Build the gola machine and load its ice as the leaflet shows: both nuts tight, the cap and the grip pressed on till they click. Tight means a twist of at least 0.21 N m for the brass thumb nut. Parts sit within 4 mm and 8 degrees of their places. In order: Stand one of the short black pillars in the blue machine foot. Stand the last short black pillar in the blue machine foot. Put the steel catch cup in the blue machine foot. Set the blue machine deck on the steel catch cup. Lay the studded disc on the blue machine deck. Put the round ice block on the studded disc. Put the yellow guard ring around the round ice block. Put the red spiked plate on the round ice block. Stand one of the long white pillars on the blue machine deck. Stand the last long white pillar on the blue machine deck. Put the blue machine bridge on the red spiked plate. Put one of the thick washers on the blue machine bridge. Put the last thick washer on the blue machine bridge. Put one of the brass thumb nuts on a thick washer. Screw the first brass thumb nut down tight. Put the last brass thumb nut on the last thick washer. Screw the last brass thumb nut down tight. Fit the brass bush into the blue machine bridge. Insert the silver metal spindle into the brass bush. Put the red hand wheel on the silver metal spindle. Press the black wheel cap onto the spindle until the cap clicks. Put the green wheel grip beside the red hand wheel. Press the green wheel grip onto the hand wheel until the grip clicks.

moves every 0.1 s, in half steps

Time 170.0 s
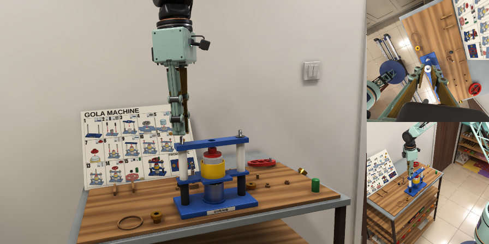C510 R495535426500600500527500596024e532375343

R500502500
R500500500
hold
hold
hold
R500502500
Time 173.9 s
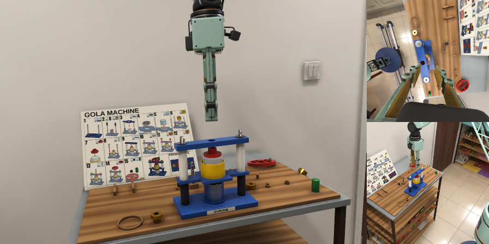C510 R519528439500600496505504600051e546376349

R582506550496476498500
R571510541499480497500
R560516535499482497500
R553524529499484497500
R545532529500484496500
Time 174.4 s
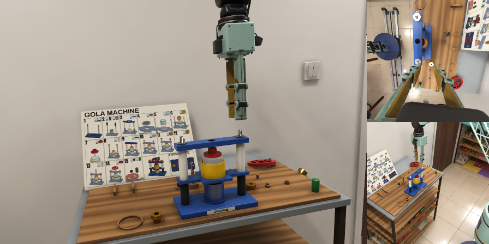C510 R538531450501600493485507599051e554382358

R540542522500484496500
R532550517501484498500
R524562515501484498500
R518570510499482497500
R508582507498478499500
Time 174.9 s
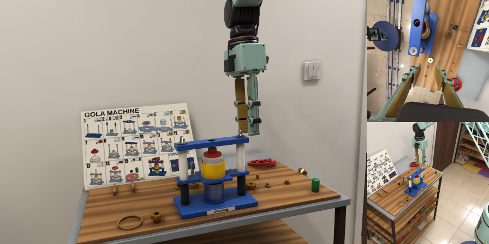C510 R546543454503600492472509596051e557391368

R504594502498476499500
R502598501498478499500
R500596500501480498500
R500584500501486498500
R499564497502492501500
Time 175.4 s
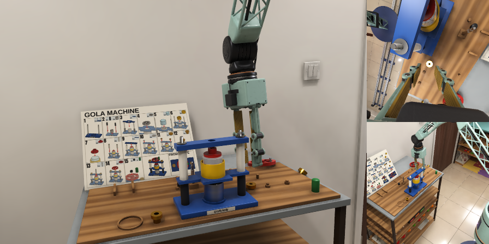C510 R547571455506599489453512587051e554405380

R500542500502496501500
R501526498
hold
R500502500
hold
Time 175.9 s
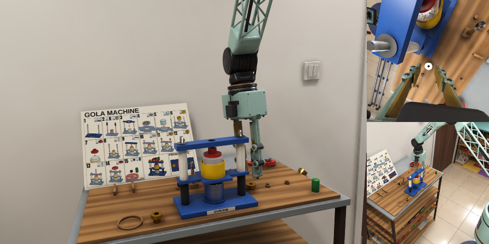C510 R547577455506599490451512586051e554408382

hold
hold
R500514500
R502530501
R502542501
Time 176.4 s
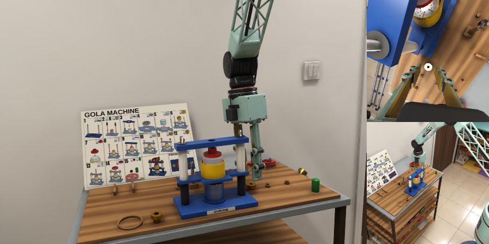C510 R547580455506599490451512586051e554410383

R502540501
R500530500
R500520500
hold
R500502500
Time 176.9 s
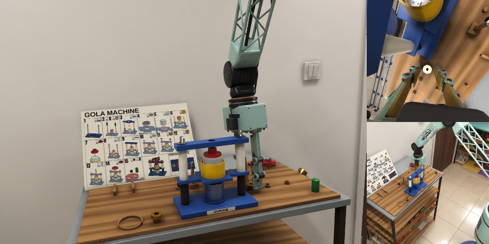C510 R547587455506599490451512586051e554415386

hold
R500500500500500500471
hold
hold
hold
